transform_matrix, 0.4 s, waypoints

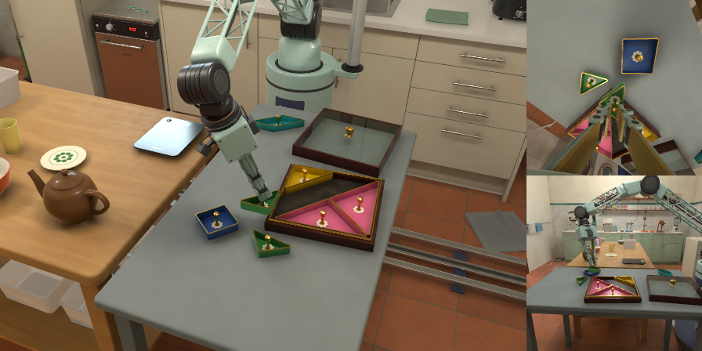R 928 191 127, -25 29 -92, -74 -67 -1, 14. Camera 1854 556 892, -75 -29 -59, -37 93 1
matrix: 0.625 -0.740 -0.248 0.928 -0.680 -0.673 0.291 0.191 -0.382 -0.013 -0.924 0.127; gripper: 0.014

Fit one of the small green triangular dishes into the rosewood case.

matrix: 0.878 -0.303 -0.371 0.848 -0.280 -0.953 0.117 0.257 -0.389 0.001 -0.921 0.127; gripper: 0.000
